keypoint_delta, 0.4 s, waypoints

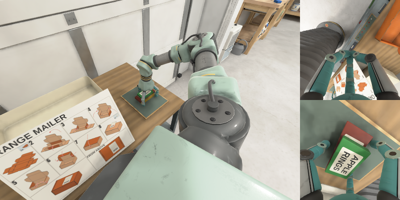R -20 625 571, 0 100 0, 70 0 -72, 110, tips 0 -63 146, 55 31 146, -55 31 147. L -404 387 -193, 0 100 0, -96 0 -29, 0, tips 0 7 146, 7 -4 147, -6 -4 147. Base. Head -57 49. Camera 1492, 0 75 66, 100 0 0

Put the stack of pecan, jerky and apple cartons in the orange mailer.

R500504500514499487488499516t500513500i490495500m509495500 L500500500496500498504500501t500496498i495503497m505502498 B500500500 E500499
